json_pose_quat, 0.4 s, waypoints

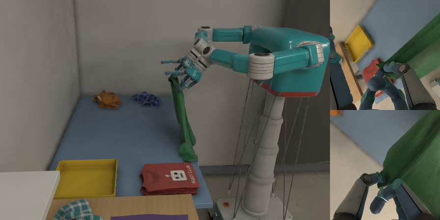R 579 -64 350, 65 -1 -76, 2 100 0, 3, tips 0 -4 120, -17 0 79, 0 12 124, -98 0 106. L 583 144 348, 64 -1 -77, -2 -100 -1, 2, tips 0 6 121, 99 0 106, 0 -9 124, 17 0 79. Base. Camera 846 1449 786, -14 -91 -38, -99 13 4
{"right": {"position": [0.579, -0.064, 0.350], "rotation": [0.348, 0.008, 0.937, -0.002], "gripper": 0.003, "thumb": [0.000, -0.004, 0.120], "index": [-0.017, 0.000, 0.079], "middle": [0.000, 0.012, 0.124], "ring": [-0.098, 0.000, 0.106]}, "left": {"position": [0.583, 0.144, 0.348], "rotation": [0.000, -0.940, 0.012, -0.342], "gripper": 0.002, "thumb": [0.000, 0.006, 0.121], "index": [0.099, 0.000, 0.106], "middle": [0.000, -0.009, 0.124], "ring": [0.017, 0.000, 0.079]}, "base": [0.000, 0.000, 0.000]}

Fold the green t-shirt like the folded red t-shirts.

{"right": {"position": [0.612, -0.122, 0.305], "rotation": [0.369, 0.007, 0.929, -0.002], "gripper": 0.000, "thumb": [0.000, -0.001, 0.118], "index": [-0.017, 0.000, 0.080], "middle": [0.000, 0.001, 0.118]}, "left": {"position": [0.615, 0.086, 0.303], "rotation": [0.000, -0.931, 0.012, -0.364], "gripper": 0.000, "thumb": [0.000, 0.000, 0.118], "index": [0.098, 0.000, 0.106], "middle": [0.000, -0.003, 0.120], "ring": [0.017, 0.000, 0.080]}, "base": [0.001, 0.000, 0.000]}
